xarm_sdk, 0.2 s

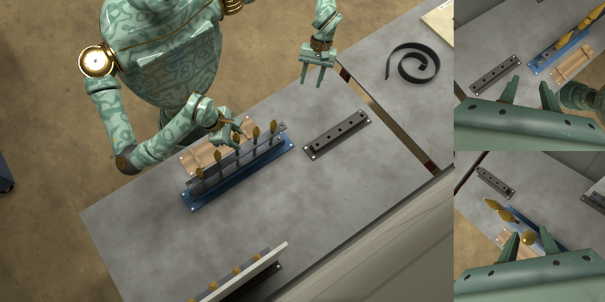R 455 3 290, 32 38 -87, 76 -64 0, 42. L 420 323 289, 32 -37 -87, -77 -64 -1, 42. Base. Camera 868 -253 1394, -33 17 -93, 55 83 -4
right.set_servo_cartesian([455.3, 3.3, 290.3, 179.9, -29.6, 49.9])
right.set_gripper_position(326)
left.set_servo_cartesian([420.2, 322.8, 289.5, -179.5, -29.5, -50.3])
left.set_gripper_position(328)
base.move(0.0, 0.0, 0.0)

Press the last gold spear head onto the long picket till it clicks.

right.set_servo_cartesian([443.4, -9.6, 303.8, 180.0, -29.6, 49.8])
left.set_servo_cartesian([420.4, 322.8, 289.1, -179.5, -29.5, -50.3])
